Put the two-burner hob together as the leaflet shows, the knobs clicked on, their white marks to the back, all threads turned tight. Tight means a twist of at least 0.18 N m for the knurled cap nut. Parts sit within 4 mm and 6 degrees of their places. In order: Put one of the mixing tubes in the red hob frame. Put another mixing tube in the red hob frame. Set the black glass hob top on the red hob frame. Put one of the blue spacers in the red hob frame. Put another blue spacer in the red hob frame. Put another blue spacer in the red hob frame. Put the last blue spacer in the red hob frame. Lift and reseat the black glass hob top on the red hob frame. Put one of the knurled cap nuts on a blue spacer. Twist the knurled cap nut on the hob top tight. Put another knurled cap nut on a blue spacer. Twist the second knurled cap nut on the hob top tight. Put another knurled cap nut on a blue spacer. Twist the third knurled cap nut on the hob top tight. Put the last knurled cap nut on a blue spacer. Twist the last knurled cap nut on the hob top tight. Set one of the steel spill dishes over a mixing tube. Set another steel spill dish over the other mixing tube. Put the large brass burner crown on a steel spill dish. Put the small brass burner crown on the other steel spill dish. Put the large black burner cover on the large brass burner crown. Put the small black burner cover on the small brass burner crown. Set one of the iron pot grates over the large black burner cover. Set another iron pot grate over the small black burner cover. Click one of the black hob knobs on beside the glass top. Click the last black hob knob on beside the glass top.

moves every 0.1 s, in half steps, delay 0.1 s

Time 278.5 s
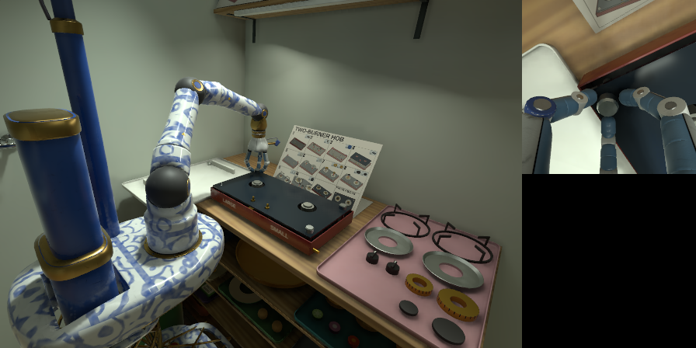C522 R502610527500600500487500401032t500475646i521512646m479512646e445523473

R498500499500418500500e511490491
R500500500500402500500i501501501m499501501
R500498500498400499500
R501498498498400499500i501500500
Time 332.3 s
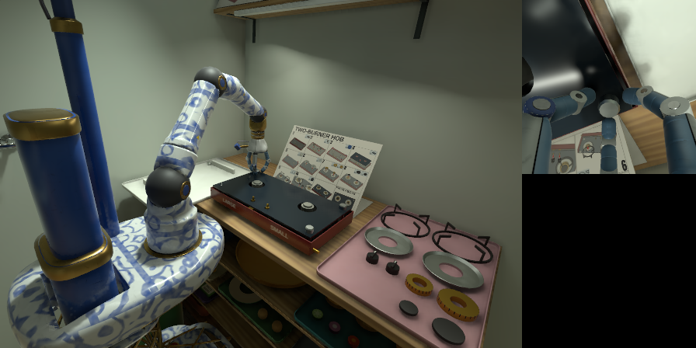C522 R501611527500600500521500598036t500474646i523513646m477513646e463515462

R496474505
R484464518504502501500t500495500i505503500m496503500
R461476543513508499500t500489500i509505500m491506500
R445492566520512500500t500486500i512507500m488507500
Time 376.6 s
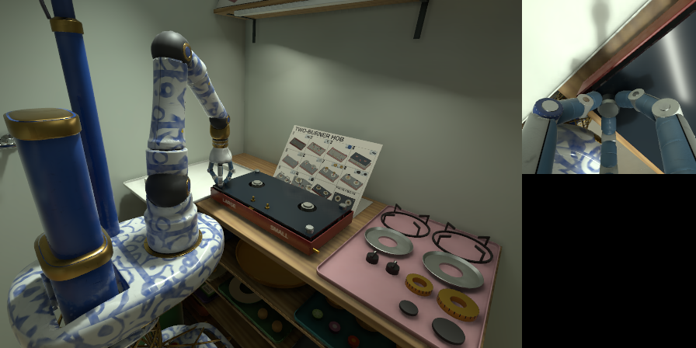C522 R466610491500600500579500439019t500482645i515508645m484509645e445495432

R498496499503610500500
R498496499500608500500
R498496499499600502500t500508496i489497495m510493494e486502502
R498496499500562500500t500503499i496499499m504497499
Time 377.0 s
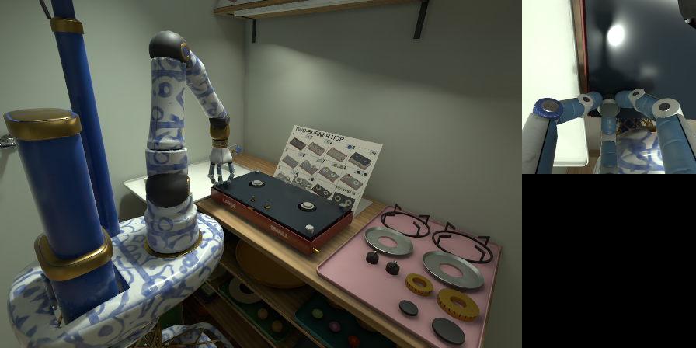C522 R466610491500600500510500401019t500483645i515508645m484509645e443495432

Rt500499500i501500500m499500500
R498496499500502500500t500499500i501500500m499500500
Rt500498499i501501499m498501499
Rt500498499i501501499m498501499
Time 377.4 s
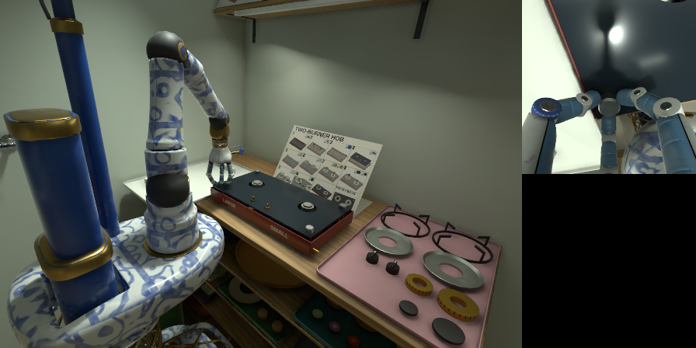C522 R466610491500600500501500400025t500480645i518509646m482510646e442495432

Rt500496500i502502499m497502500
Rt500497500
R500500500500492500500
R500500500500454500500t500499501i502502501
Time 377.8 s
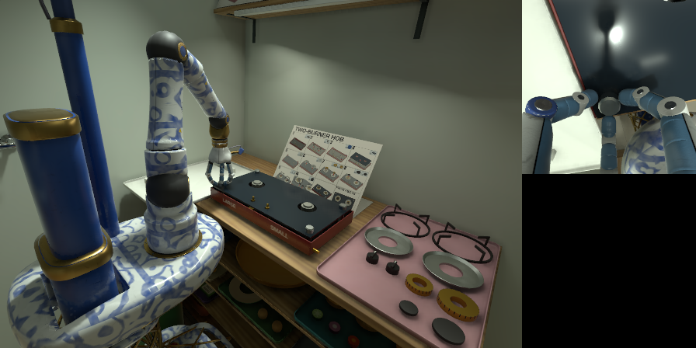C522 R466610491500600500504500400030t500477645i520510645m480511646e442495432

R500500500498414499500t500498501m498501501
R500498500498396499500i502502501
R500498500500392500500
R500500500500390500500m499501500
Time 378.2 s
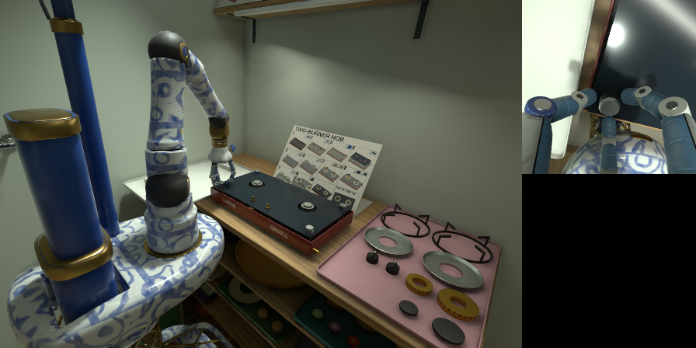C522 R465610491500600500577500436034t500475646i522512646m478512646e444495431

R500500500498392499500
R500500500498392499500
R501500498500392500500
R500500500499392502500
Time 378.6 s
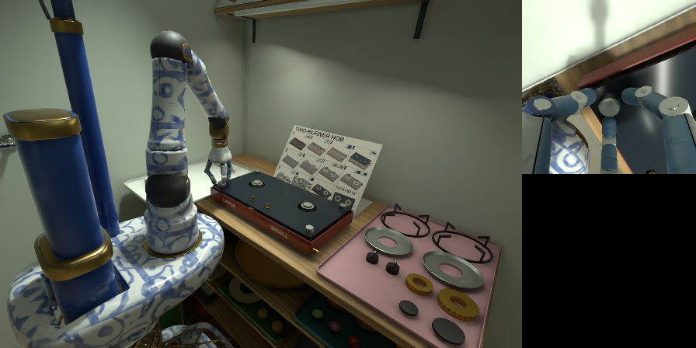C522 R466610491500600500600500505035t500475646i522513646m478513646e445495431

R500498500498392499500
R502498501498394499500
R500500500498394499500
R500500500500394500500
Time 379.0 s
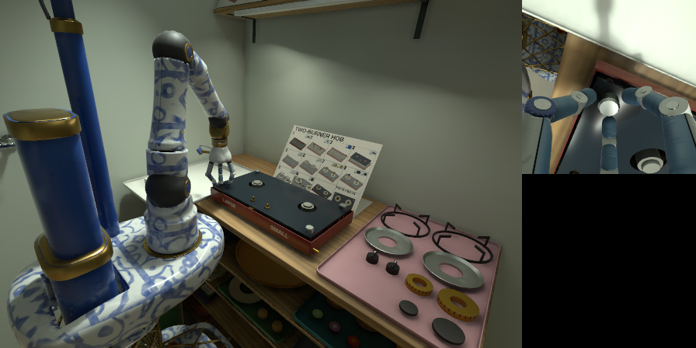C522 R465610491500600500556500583035t500475646i522513646m478513646e447495430

R500500500500392500500
R500500500498392499500
R500500500498392499500
R500498500498392499500
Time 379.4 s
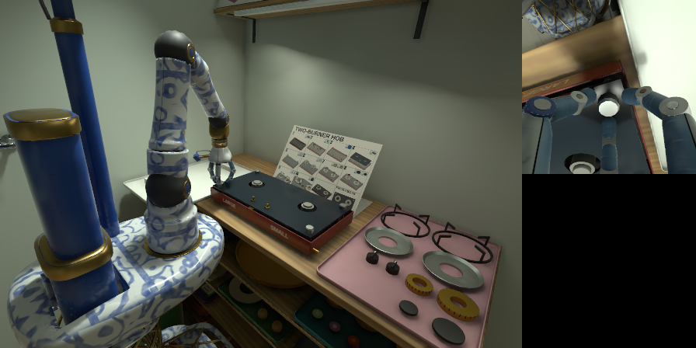C522 R465610491500600500486500599035t500475646i522513646m478513646e448495430

R500498500498392499500
R500500500498392499500
R501500498498392499500
R501500498498392499500
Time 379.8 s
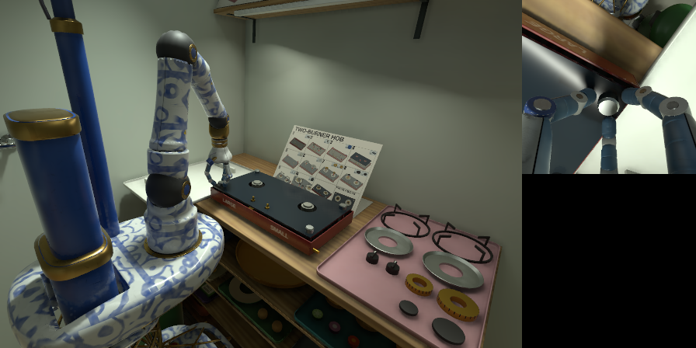C522 R466610491500600500412500547035t500475646i522513646m478513646e449495430

R500500500498392499500
R500500500498392499500
R500500500498392499500
R500500500498392499500
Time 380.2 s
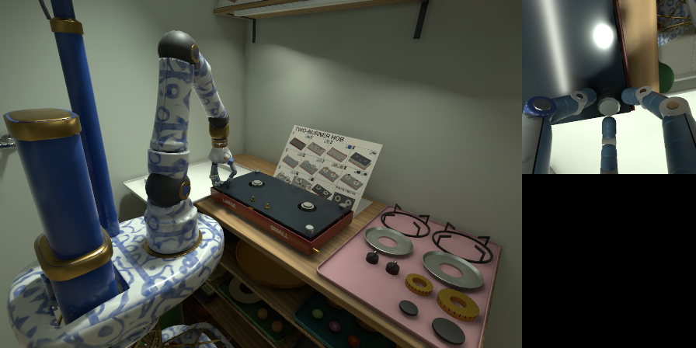C522 R466610491500600500406500466035t500475646i522513646m478513646e450495429

R500498500497392500500t500502500i498499500m502499500
R500498500497392500500t500508500i493496500m507496500
R500500500500400500500t500511500i490494500m510494500
R501500498500438500500t500511500i490494500m510494500
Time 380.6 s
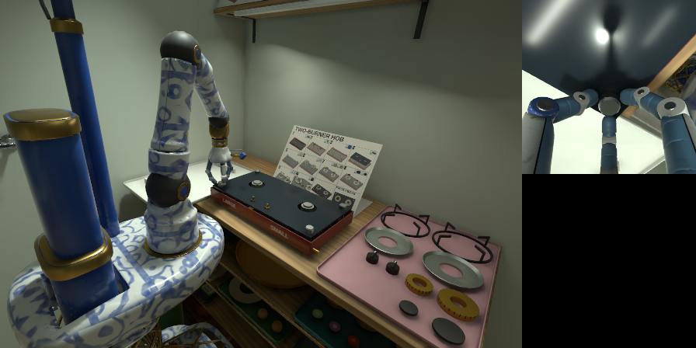C522 R465610491500600500451500413023t500481647i517510647m483510647e452495429

R501500498500480500500t500502499i496498498m503498498
R500500500t500506495i492494494m509496494
Rt500510493i487491490m514493490
Rt500509495i489492493m512495493
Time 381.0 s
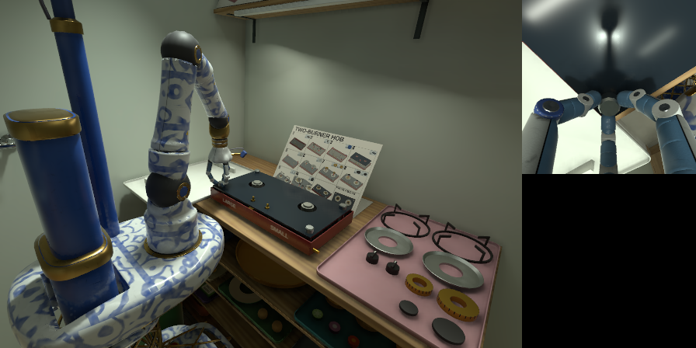C522 R466610491500600500459500409020t500482646i516509646m484508646e452495429

Ri490493494
R500496500500508500500t500510496i488492493m513495494
R500498500500546500500t500513494i484489490m517492491
R500498500502586501500t500513493i483489489m517491490
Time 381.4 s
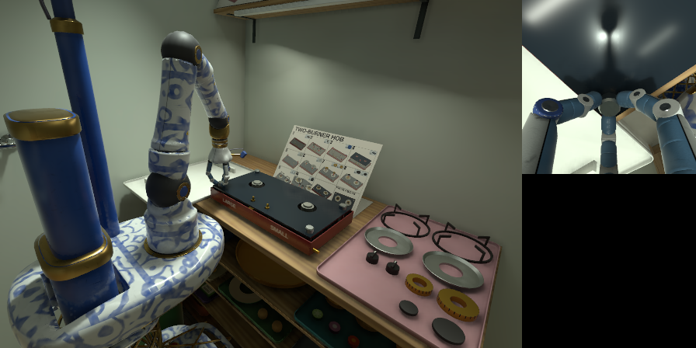C522 R465610491500600500445500416019t500483646i516509646m485509645e452495430

R501498498502602501500t500514492i481489488m518490489
R501498498500606500500t500516491i478488485m520489487
R500496500500606500500t500517491i478487485m521488486
R500496500502608501500
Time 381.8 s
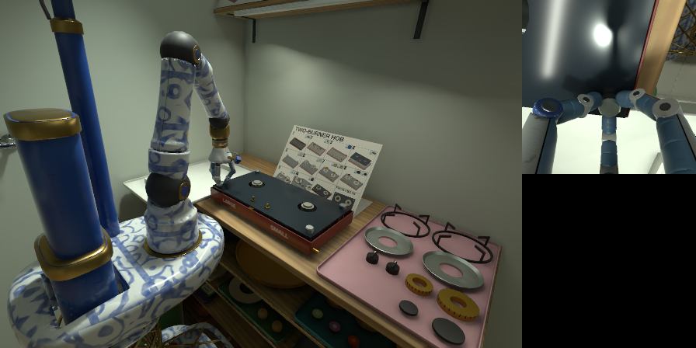C522 R466610491500600500402500482019t500483645i516508645m485509645e451495430

R498496499502608501500m520488487e487498501
R498496499500606500500
R498496499500606500500
R500496500502606501500
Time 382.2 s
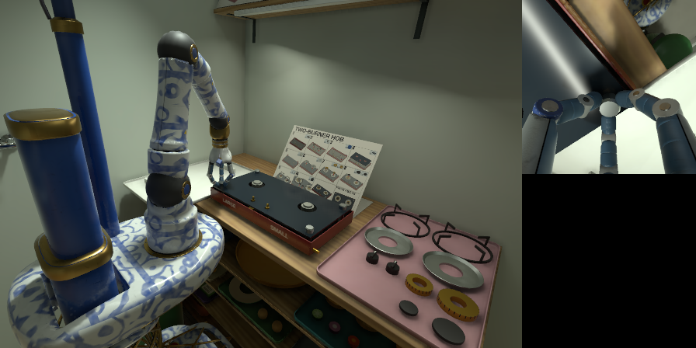C522 R466610491500600500420500560019t500483645i516508645m485508645e449495430

R500496500502608501500
R498496499502608501500
R497496500502606501500
R499496502500606500500
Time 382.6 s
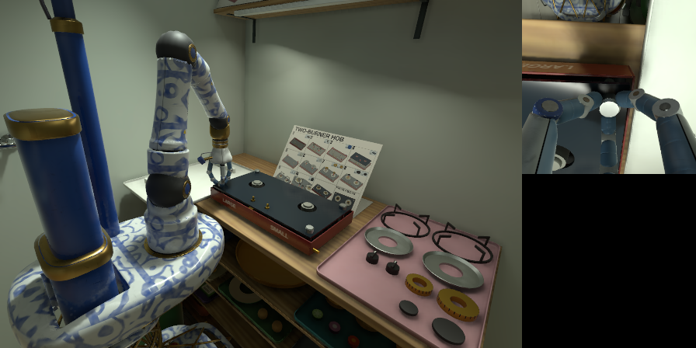C522 R466611491500600500500500600019t500483645i515508645m485508645e448495431

R499496502500608500500
R499496502503608500500
R499496502503606500500
R499496502502602501500
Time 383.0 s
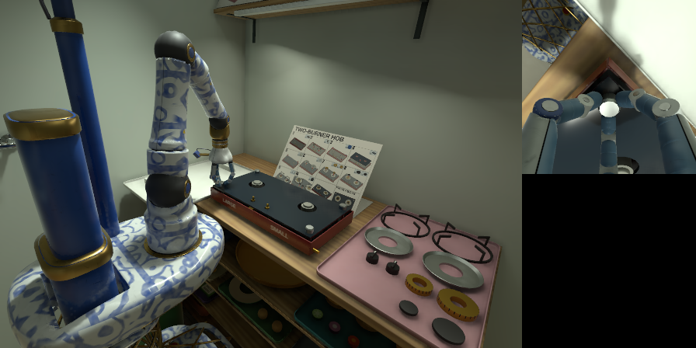C522 R466611491500600500566500575019t500483645i515508645m485508645e447495431

R499496502502588501500
R499496502503570500500
R499496502501562498500
R499496502500560500500
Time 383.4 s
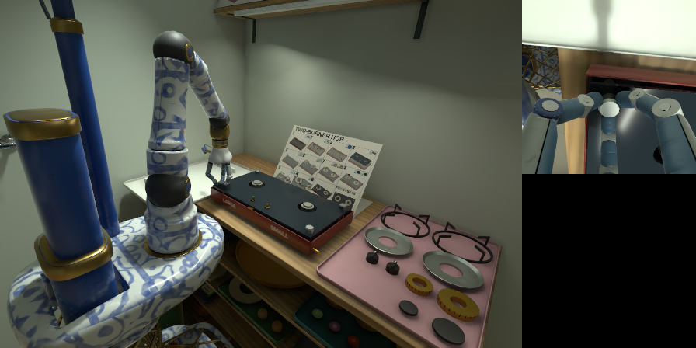C522 R466611491500600499598500519018t500483645i515508645m485508645e446495431

R499496502502562501500
R499496502503562500500
R499496502501560498500e490500500
R500496503500560500500
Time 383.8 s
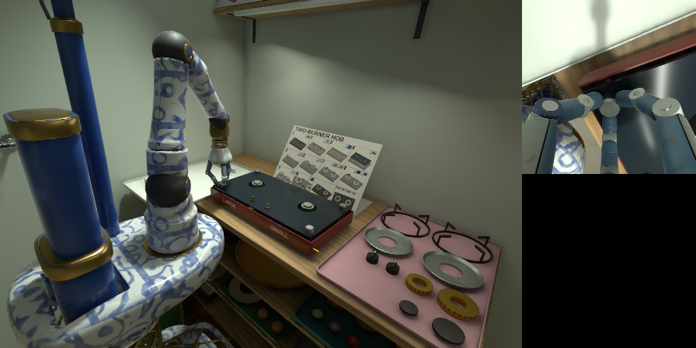C522 R465611491500600500597500478019t500483645i516508645m486509645e445495431

R502496501500560500500
R502496501501560498500
R502496501501562498500i476490485
R500496500502562501500i475492486m518484487
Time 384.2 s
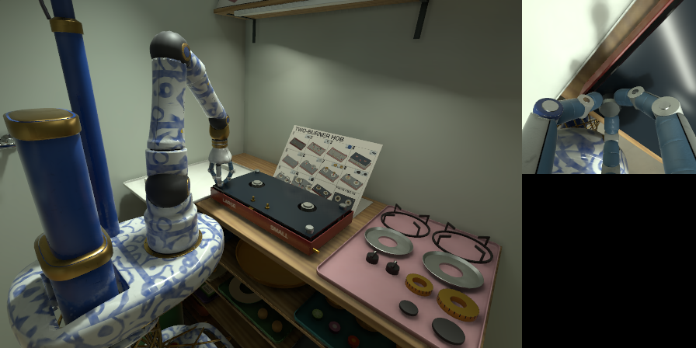C522 R466611491500600500577500436019t500483645i517504645m488512645e444495432

R500496500502562501500i475494486m516482487
R500496500500562500500
R500494500500562500500i474497486m514479487
R500494500500558500500i473498486m514478487
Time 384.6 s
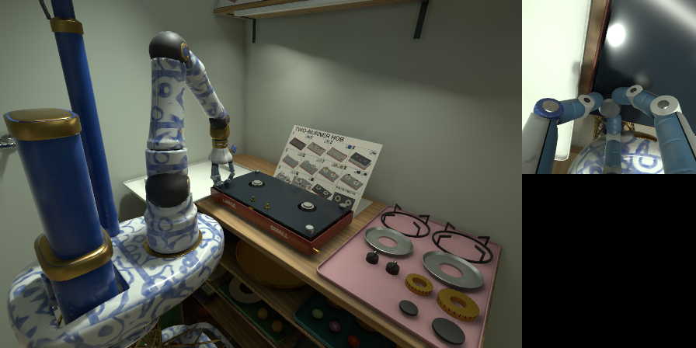C522 R466611491500600500539500408018t500484645i517502645m489514645e443495432

R498494499500544500500i473500486m513476487
R498494499500530500500
R500494497500522500500t501516491i472502486m512474487
R498494499501522498500
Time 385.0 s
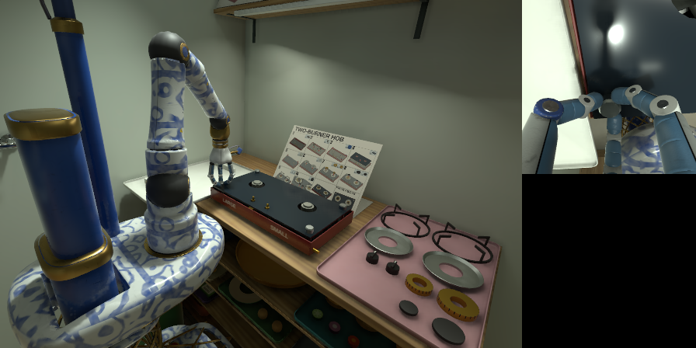C522 R466611491500600500515500401018t500484645i517502645m489514645e443496432

R498500499500492500500t501516491i471504486m511473486
Rt501516491i471505486m511472486
hold
Rt501516491i471505486m511471486
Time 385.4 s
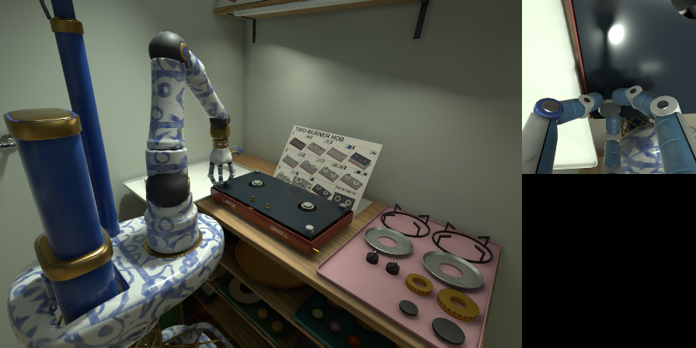C522 R466611491500600500518500402018t500483645i517503645m488513645e443496432

hold
R498498499t501508496i486499494m509487494
R498496499t500501500i500499500m501500500
Rt500499500i501501500m499500500
R498496499t500499500i501502500m498500500
Rt500498499m498500499
Rt500498499i500502499m498500499
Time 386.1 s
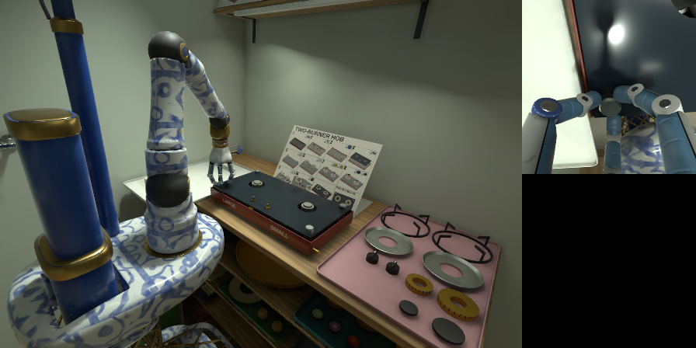C522 R466610491500600500518500402024t500481646i520504646m486515645e443495432

Rt500494500i503506500m493500500
Rt500494501i504508500m493499501
Ri503509501m494499501
Rt500498501i501505501m496499501
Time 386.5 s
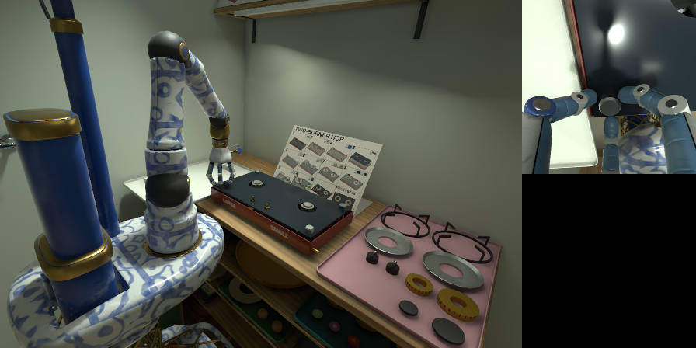C522 R465610491500600500518500402034t500475646i523511646m480514645e443495432

Ri500502501
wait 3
R500502500
hold
hold
R500476500
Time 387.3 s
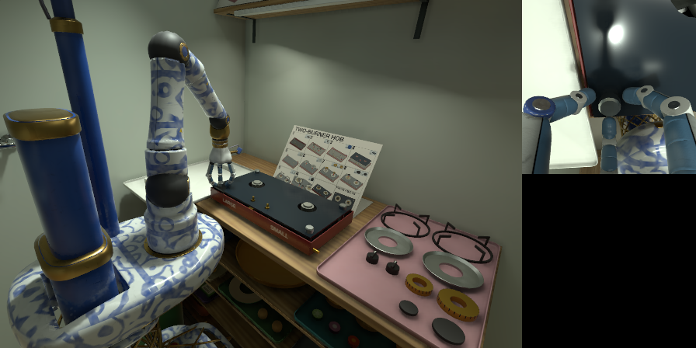C522 R466610491500600500518500402036t500474646i523513646m478513646e443495432

R497456500500498500500t500496500i503502500m497502500
R480458500500486500500t500491500i507505500m492504500
R459470505500470500500t500486500i512507500m488507500
R442488505500454500500t500483500i515508500m485509500
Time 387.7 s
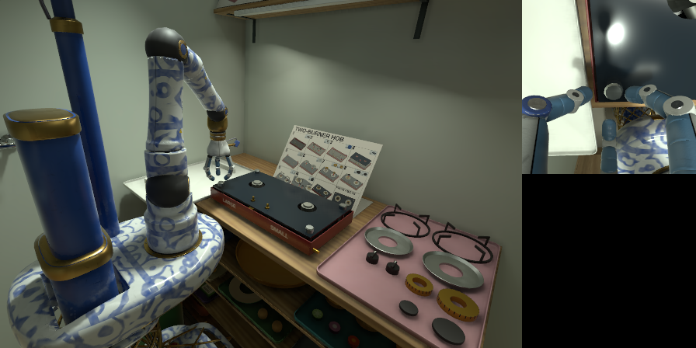C522 R459602492500600500534500406057t500463647i531518647m469518646e443494425

R432502505500444500500t500482500i516509500m484509500
R428506507500440500500t500482500i516509500m483509500
R427508509500440500500t500484500i515509500m485508500
R426510506499442502500t500490500i510506500
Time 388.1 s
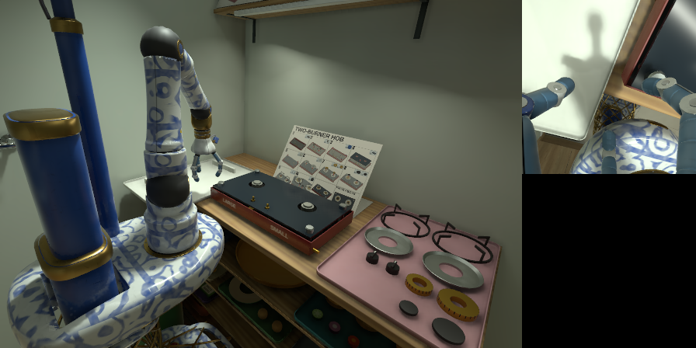C522 R443603493500600500572500431100t500441647i550529647m450528647e441494425

R426510506499442502500
R426508506500442500500
R426508506502442501500
R426510506500442503500
